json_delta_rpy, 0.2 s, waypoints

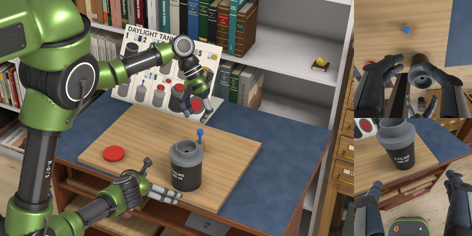R 415 -108 126, 79 3 -61, 4 -100 0, 126, tips 0 -75 145, 12 74 146, -12 74 147. L 657 -6 219, -2 2 -100, 14 -99 -2, 38, tips 0 28 146, 12 -27 147, -12 -27 147. Camera -373 -1104 1313, 53 61 -59, 75 -66 -1

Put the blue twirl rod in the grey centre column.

{"right": {"position": {"x": 0.2, "y": 0.0, "z": -0.1}, "thumb": {"thumb_x": 0.0, "thumb_y": 0.1, "thumb_z": 0.1}, "index": {"index_x": 0.0, "index_y": -0.1, "index_z": 0.1}, "middle": {"middle_x": 0.0, "middle_y": -0.1, "middle_z": 0.1}}, "left": {"position": {"x": 18.1, "y": 10.6, "z": 4.1}, "rotation": {"roll": -0.1, "pitch": -0.5, "yaw": 12.5}, "thumb": {"thumb_x": 0.0, "thumb_y": -0.2, "thumb_z": 0.1}, "index": {"index_x": 0.0, "index_y": 0.3, "index_z": 0.3}, "middle": {"middle_x": 0.0, "middle_y": 0.1, "middle_z": 0.1}}}
